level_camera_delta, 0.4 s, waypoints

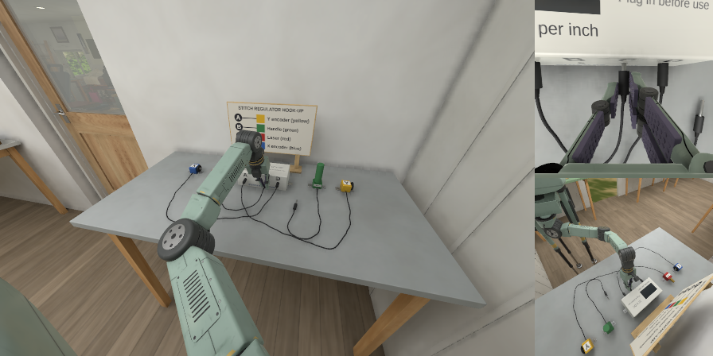R -13 458 649, 20 93 30, 97 -14 -21, 13. Base. Camera 516, 0 55 83, 100 0 0

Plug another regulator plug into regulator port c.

R504500514503500500487 B500500500
